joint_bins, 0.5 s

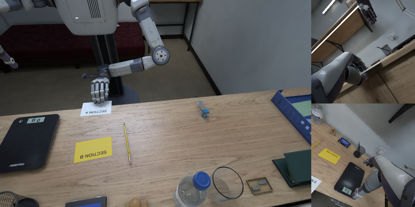R joints 89 38 -66 99 -119 93 -126, 613 -155 1054, 0 0 -100, 100 0 0, 96, tips 15 -12 123, 21 106 124, 4 106 125, -13 107 122, -28 104 102. L joints 40 25 -97 107 -62 -91 100, 499 18 803, 89 -2 -46, -46 1 -89, 8, tips 16 -36 123, 21 -58 124, 4 -60 124, -13 -63 122, -28 -65 109. Torso joints 618. Camera 994 192 1328, -64 13 -75, 16 99 3

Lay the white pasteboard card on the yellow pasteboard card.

128 128 128 128 128 128 128 255 128 128 128 128 128 128 128 128 128 128 128 128 128 128 128 128 125 126 116 112 126 136 41 127 136 131 128 123 130 128 126 129 128 128 128 128 128 128 128
